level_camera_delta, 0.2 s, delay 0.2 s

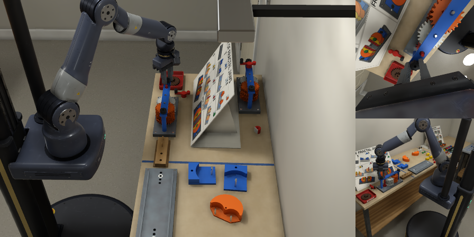R -68 1095 1470, 0 100 0, -68 0 -73, 24. Base. Camera 2022, -2 67 75, 100 2 0

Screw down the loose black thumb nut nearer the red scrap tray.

R500501502500611501494 B500500500
